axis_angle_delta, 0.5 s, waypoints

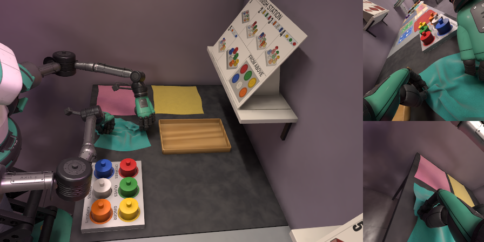R 382 266 794, 0 3 -100, 24 97 3, 0, tips 13 45 122, 23 48 125, 4 52 124, -13 47 122, -27 50 109. L 556 274 815, 1 1 -100, -26 96 0, 0, tips 16 -45 122, 21 -58 126, 4 -55 124, -12 -51 122, -28 -53 109. Base. Camera 538 -733 1694, 15 76 -64, 99 -11 10

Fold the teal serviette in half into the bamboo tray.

right position: 0.0 0.0 0.0; rotation: -0.98 0.07 0.17 0.2; thumb: 0.4 1.5 -0.7; index: -0.2 -1.0 -0.4; middle: 0.1 -0.2 -0.1; ring: 0.0 0.0 0.0; little: 0.0 -0.1 0.0
left position: 0.0 0.0 0.0; gripper: 0.0; thumb: 0.1 -1.3 -0.5; index: -0.1 1.3 -0.5; middle: 0.0 0.4 -0.2; ring: 0.0 0.0 0.0; little: 0.0 0.0 0.0
base: 0.0 0.0 0.0
